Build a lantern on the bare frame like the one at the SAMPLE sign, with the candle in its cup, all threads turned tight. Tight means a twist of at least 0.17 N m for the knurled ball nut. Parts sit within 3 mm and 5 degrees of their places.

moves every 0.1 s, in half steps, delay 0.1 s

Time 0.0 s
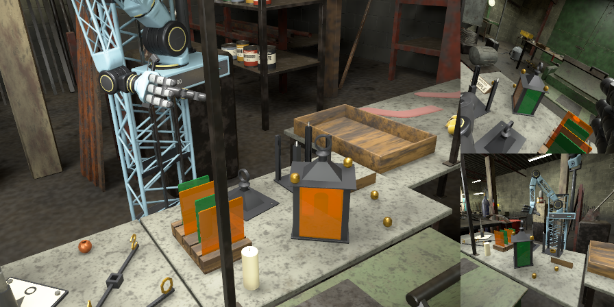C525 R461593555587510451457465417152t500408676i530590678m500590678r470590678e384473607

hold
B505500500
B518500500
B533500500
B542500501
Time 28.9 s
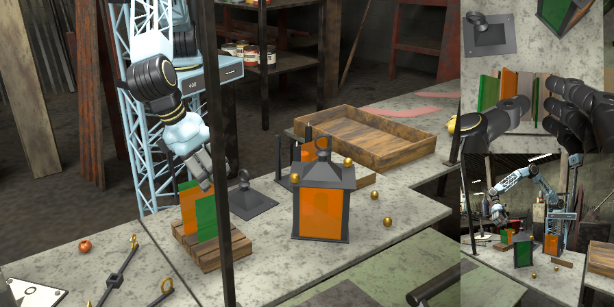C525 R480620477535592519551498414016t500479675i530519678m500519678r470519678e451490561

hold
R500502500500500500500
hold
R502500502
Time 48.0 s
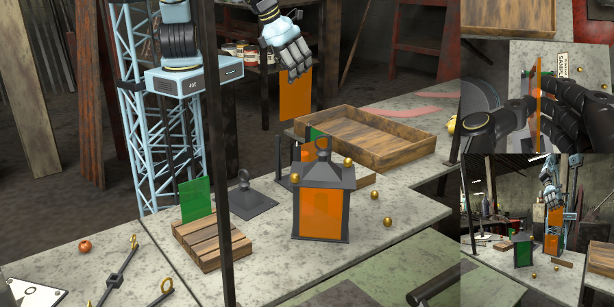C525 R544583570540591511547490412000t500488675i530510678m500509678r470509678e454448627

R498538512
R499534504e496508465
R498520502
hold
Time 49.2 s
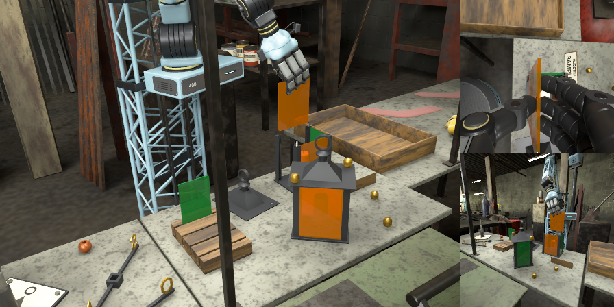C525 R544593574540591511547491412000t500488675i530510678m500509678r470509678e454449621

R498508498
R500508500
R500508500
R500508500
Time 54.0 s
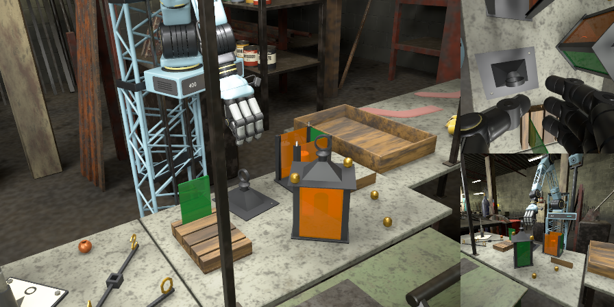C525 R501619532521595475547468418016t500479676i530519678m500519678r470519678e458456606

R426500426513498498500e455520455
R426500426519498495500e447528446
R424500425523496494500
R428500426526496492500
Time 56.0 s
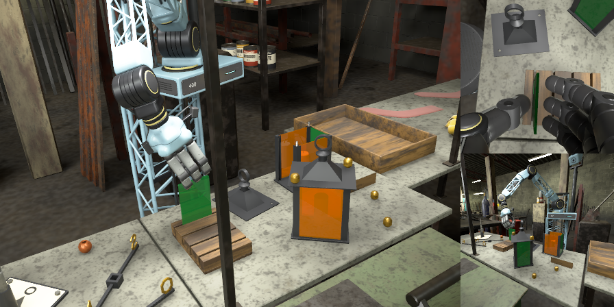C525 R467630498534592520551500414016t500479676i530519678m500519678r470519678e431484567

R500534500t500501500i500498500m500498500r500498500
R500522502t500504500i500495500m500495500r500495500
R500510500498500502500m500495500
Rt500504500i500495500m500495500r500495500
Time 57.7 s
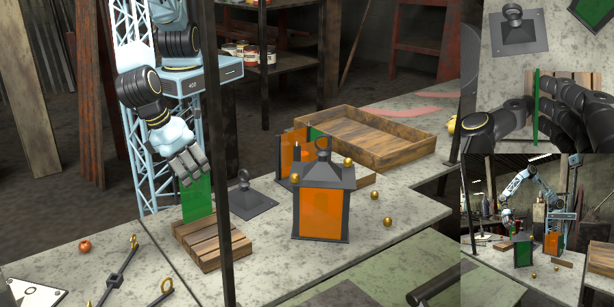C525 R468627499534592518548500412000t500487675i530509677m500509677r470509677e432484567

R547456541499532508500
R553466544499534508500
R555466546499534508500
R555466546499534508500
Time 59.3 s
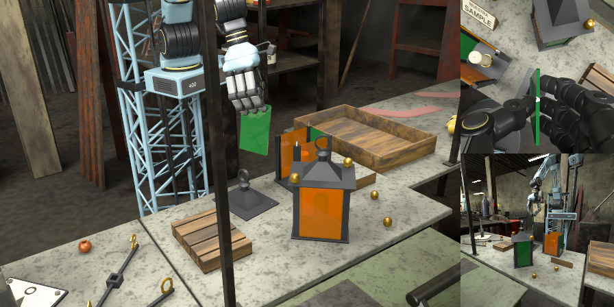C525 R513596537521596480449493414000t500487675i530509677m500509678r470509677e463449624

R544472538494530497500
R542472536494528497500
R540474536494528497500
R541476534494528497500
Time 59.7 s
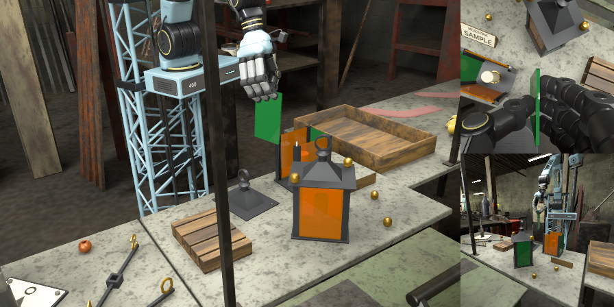C525 R523590545517594471432490428000t500487675i530509677m500509678r470509677e464447635

R541476534495526495500
R541478532495526495500
R539482531494526497500
R535498529494524497500
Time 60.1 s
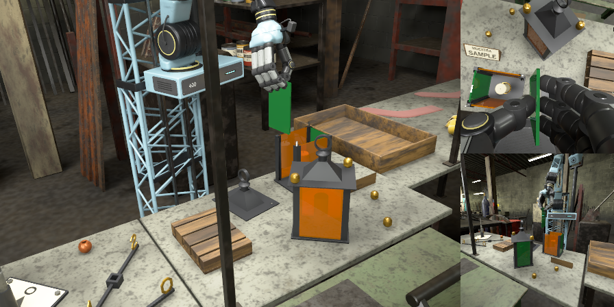C525 R531585552514592464418490443000t500487675i530509677m500509678r470509677e464446642

R526518523496518497500
R514532513498510498500
R506536503
R502524502
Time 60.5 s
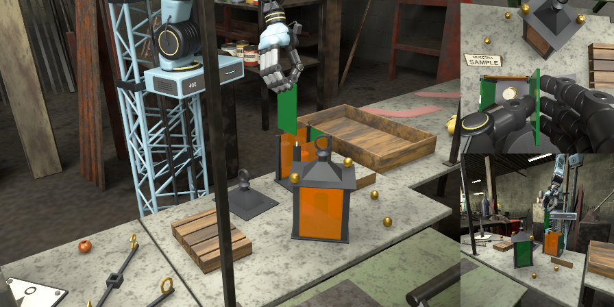C525 R536590556511591461412490453000t500487675i530509677m500509678r470509677e468446643

R500508502
hold
hold
hold
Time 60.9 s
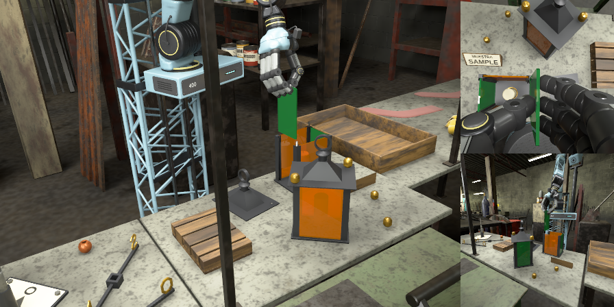C525 R536592556511591461413490452000t500487675i530509677m500509678r470509677e471447642

R500502500500502500500
R498506500
R498508498
R498508498
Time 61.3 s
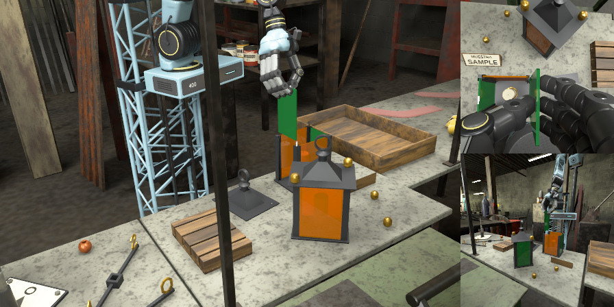C525 R536593556511591461412490453000t500487675i530509677m500509678r470509677e471447641

R498508500
R500508500
R500508500
R498508500
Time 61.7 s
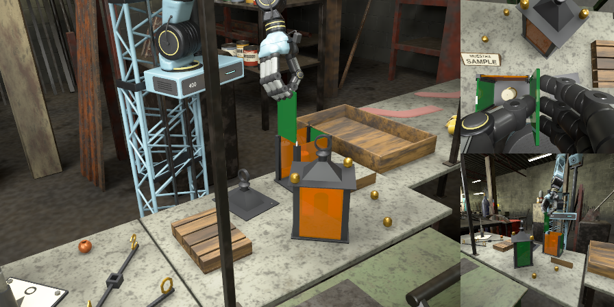C525 R536595556511591461412490453000t500487675i530509677m500509678r470509677e473448641

R498510500
R500510500502500500500
R500508500
R500508500
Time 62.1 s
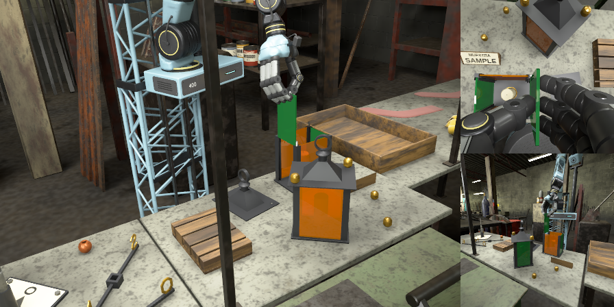C525 R536597556511592461412491453000t500487675i530509677m500509678r470509677e475448639

hold
hold
hold
R498514500
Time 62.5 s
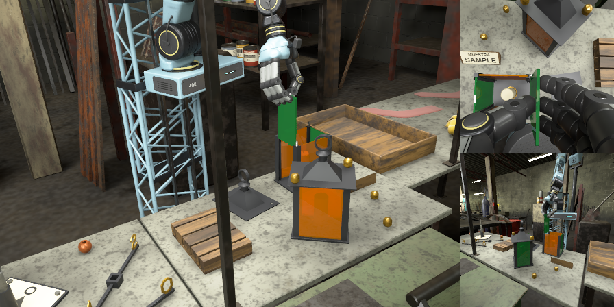C525 R536598556511592462412491453000t500487675i530509677m500509678r470509677e475448639

R500534500
R500556500
R500570502
R498576502
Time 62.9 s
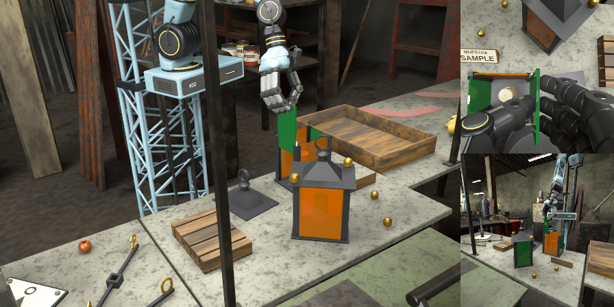C525 R536607556511592462412491453000t500487675i530509677m500509678r470509677e482450636

R500578502
R500580502
R500578502
R500566500
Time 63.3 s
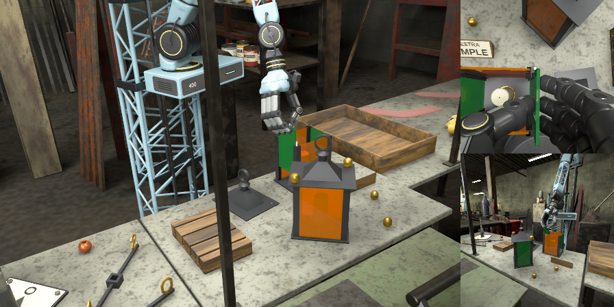C525 R536625556511592462412491453000t500487675i530509677m500509678r470509678e501459633

R500552500
R500538502
R500526502t500514494i500493497m500492497r500492497
R500514500t500505498i500497499m500497499r500497499
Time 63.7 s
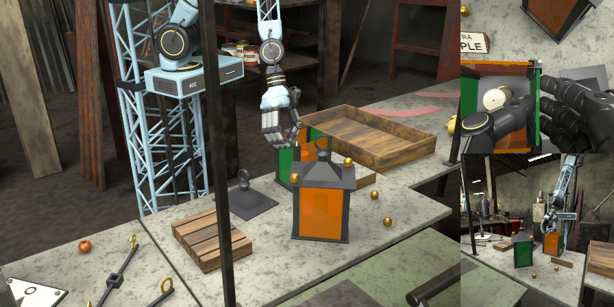C525 R536636556511592461412490453000t500487675i530509677m500509678r470509678e517468633

Rt500499500i500501500m500501500r500501500e509506504
hold
R500502500t500499500i500501500m500501500r500501500
Ri500501500
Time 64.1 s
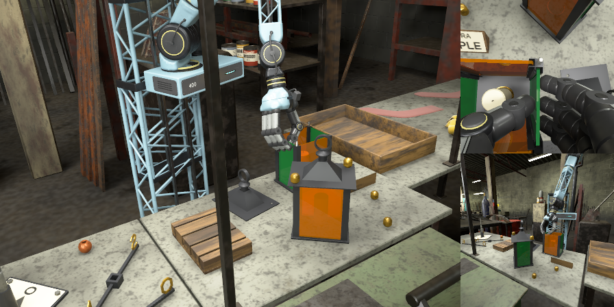C525 R536637556511592461412491453002t500485675i530510678m500510678r470510678e519469633

Rt500497500i500503500m500503500r500503500
Rt500493500i500507500m500508500r500508500
R500494500t500492500i500507500
R498478500t500496500
R498458500
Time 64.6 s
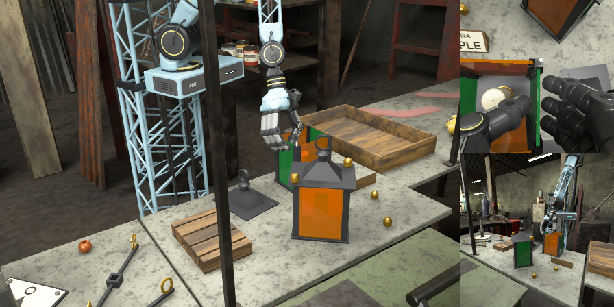C525 R536636556511592461412490453013t500480675i530516678m500517678r470517678e519469633

R500434500500500498500
R500424500i500501500
R500436500
R500456498
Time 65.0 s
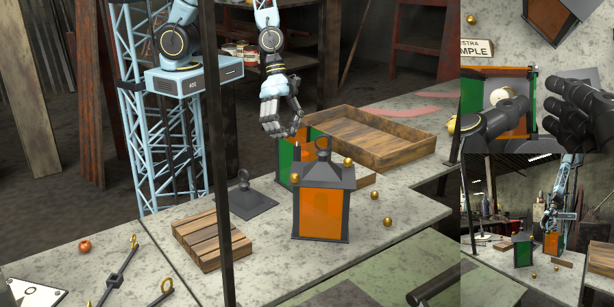C525 R536624556511591461412491453017t500478675i530519678m500519678r470519678e503459634

R502480498
hold
hold
hold
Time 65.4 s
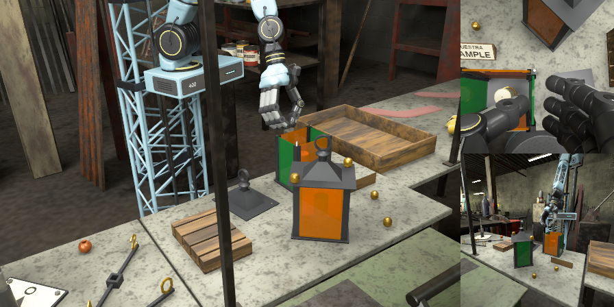C525 R536618556511592461412491453017t500478675i530519678m500519678r470519678e496456634

hold
Rt500499501i500502501m500502500r500502501
Rt500487505i500517504m500514504r500517504
Rt500462508i500547505m500539507r500547505
Rt500444503i500576494m500558502r500577494
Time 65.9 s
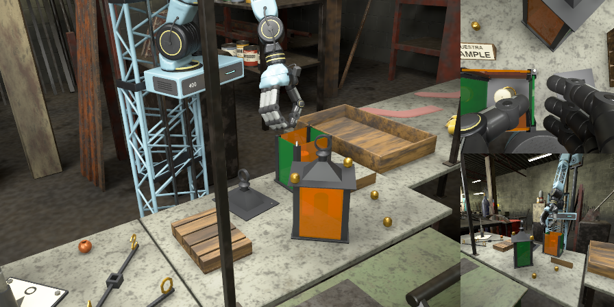C525 R536618556511592462412491453024t500475677i530524680m500523679r470523680e496456634

Rt500442495i500583476m500555495r500584476
Rt500462493i500557475
Rt500480494
Rt500491497i500511492r500510492
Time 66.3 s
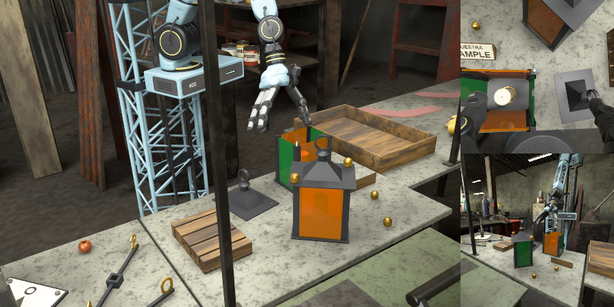C525 R536618556511592462412491453146t500416679i530614665m500585680r470615665e496456634

Rt500496498
R498500500500502500500t500500499m500498500
R491500496500508500500t500505500m500495500
R483500491502516498500t500508500m500492500
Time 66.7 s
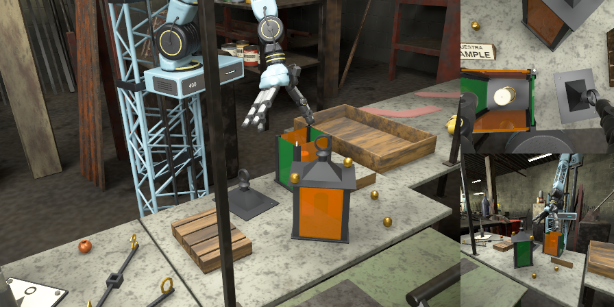C525 R536618556511592461412491454152t500409676i530623658m500589678r470623658e496456634

R476500486504524499500t500510499m500490499
R469498482504532499500t500510499m500490499e487500481
R465500479505536497500t500508499m500490499e489500482
R463500479505536497500t500507500m500490500e500504490
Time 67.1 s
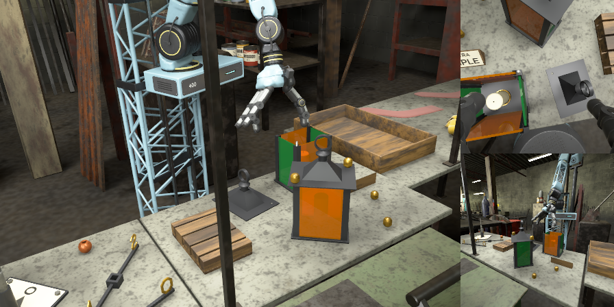C525 R531618553505592462405493470133t500420676i530623659m500577678r470623658e495456632

R463500477504536499500t500507500m500490500e507504493
R465498479504538499500t500507500m500489500e511506494
R463500479504538499500t500507500m500489500e518508499
R463502479502538500500t500508499m500489500
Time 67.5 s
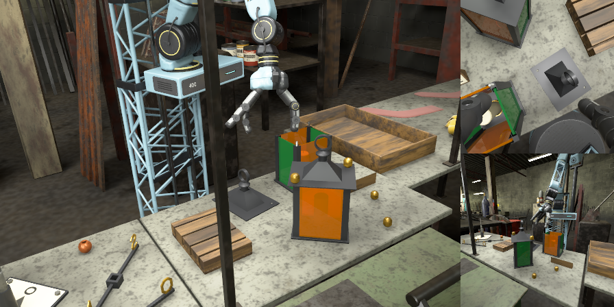C525 R523618548497594465400496498112t500428676i530623659m500564678r470623658e495457630

R465506479500538500500t500508500m500489501e534516502
R467510480500538500500t500509500m500489500e546520506
R469516482498536500500t500509500m500489500e557528508
R473520483498536502500t500509500m500489500e566534508
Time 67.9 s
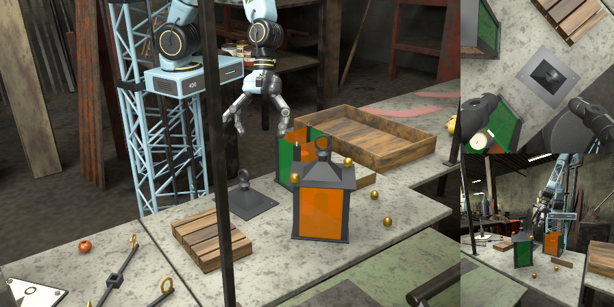C525 R514619544488594469404497527090t500437676i530623659m500550678r470623658e502460630

R475524483496538501500t500509500m500495500e572540507
R474528485496538501500t500509500m500496500e576546506
R474532485496538501500t500510500e577552504
R476532486496536501500t500510500e575558501
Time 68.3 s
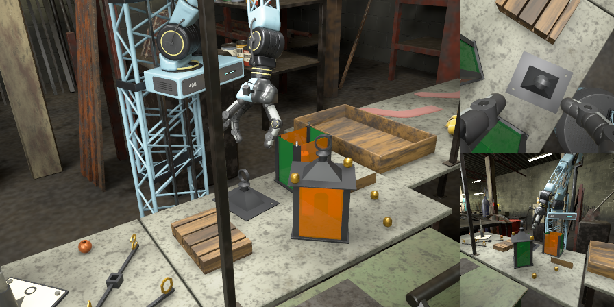C525 R508624540480593471415498553071t500447676i530623659m500541678r470623658e517468631

R476534486496534501500t500503500m500494499e571560499
R478534488496532501500m500499500e564558495
R485536491498522502500t500502500e552552491
R491532496498512502500t500504500m500497500e538540493
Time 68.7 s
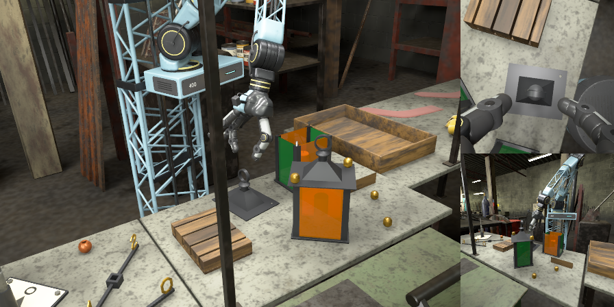C525 R503632537472593475432500573060t500454676i530623659m500537678r470623658e532481630

R496518497t500510498i500498501m500487497r500498502e519522495
Rt500502500i500502498m500502500r500501499e504506499
Rt500502500i500504496m500504501r500502498
Rt500498501i500505496m500508502
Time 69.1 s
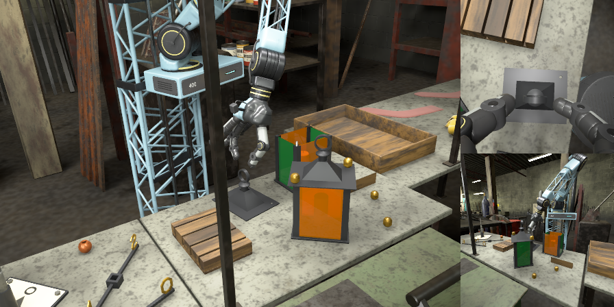C525 R502636536470592475436500577048t500460675i530619662m500531677r470622659e537486630

R500504500t500499500i500505496
R500520498m500502500r500503497
R501536496
R500546498
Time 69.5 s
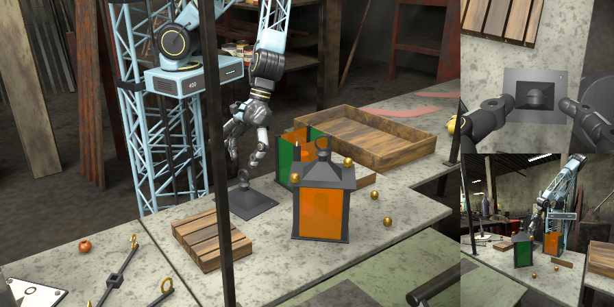C525 R502638536470592475436500577057t500458676i530624658m500539678r470622659e537487628

R500548498500500498500
R500544500
R500536500t500502500m500497500r500502498
R500520500t500505500m500495500
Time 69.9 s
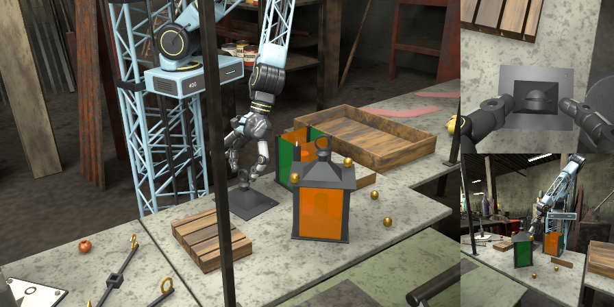C525 R502648536470592476436500577058t500458676i530623658m500539678r470622659e540493622

R500508500m500495500
R500502500t500505500m500495500r500503497
Rt500505500m500495500
Rt500505500m500495500
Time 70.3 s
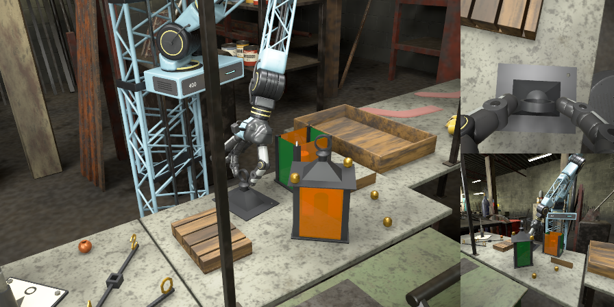C525 R502651536470592475436500577048t500462676i530623658m500534678r470621660e540495620

Rt500505500m500495500
Rt500505500m500499500
Rt500501500i500501499m500497499
Rt500510497i500499501m500482494r500501499
Rt500519494i500495504m500469489r500498502
R500498500t500523492i500492507m500464485r500494504
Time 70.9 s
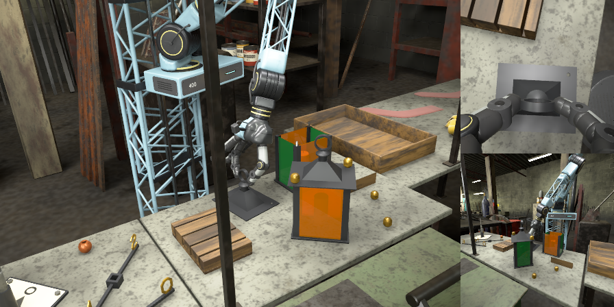C525 R502651536470592475436500577039t500468676i530623659m500530678r470620661e540494620

R500494500t500523492i500492506r500493505
R500484500t500524492i500492506m500464485r500492506
R500468500500496500500i500492506r500492505
R500450502500492500500i500492505r500492505
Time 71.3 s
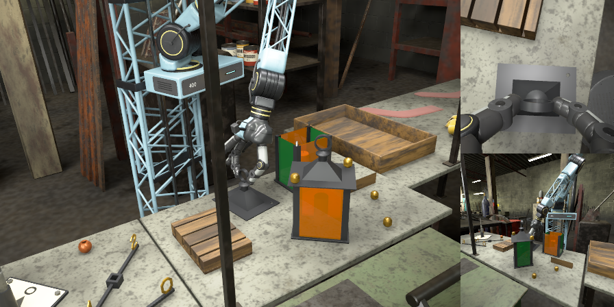C525 R502650536470592476436500577036t500469676i530613666m500528678r470613667e540494620

R500428502502486498500
R500414500502480498500i500498501r500494503
R498406502502472498500i500495502r500494503
R500404502504468499500i500495503r500494503
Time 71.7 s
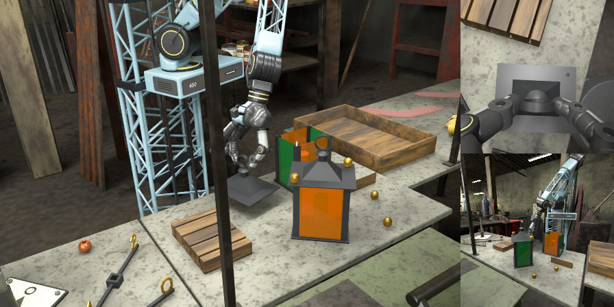C525 R502637536474593474428500570036t500469676i530606671m500528678r470604672e532483626

R500404502505466497500i500495503r500495502e409420532
R502408502505464497500i500495502r500495502e403424529
R505410505504464499500i500497501e405434532
R511416508502464498500e408446534
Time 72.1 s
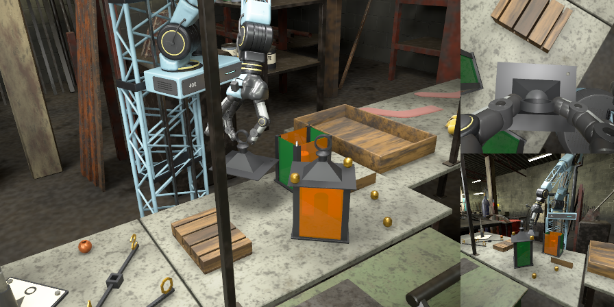C525 R502617536483594471413499549036t500469676i530599675m500528678r470597675e513465634

R518426511503464496500i500497501r500499501e415454533
R525436517503464496500e422462529
R538448523500464498500e430470526
R551462532500464498500e441476522
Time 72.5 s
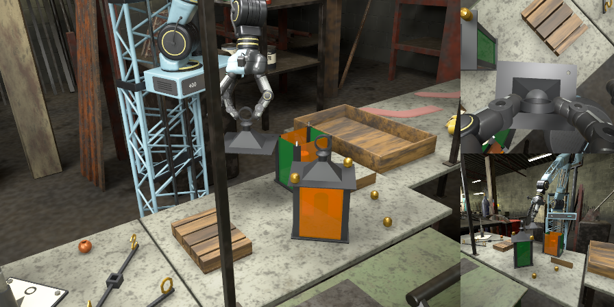C525 R506601538493595470403500523036t500469676i530596676m500528678r470595676e494454641

R560474537500464498500e456484518
R568484541498464498500e467488514
R575490544496464497500e475492514
R577494546496464497500e483496513
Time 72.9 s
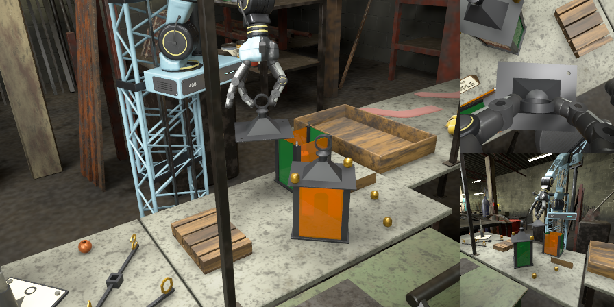C525 R519595546502595469400501495036t500469676i530595676m500528678r470595677e484450645

R579496547494464497500e488498512
R577496546494464497500e492498509
R571498543494468497500e497498506
R562504540496472499500e504502501
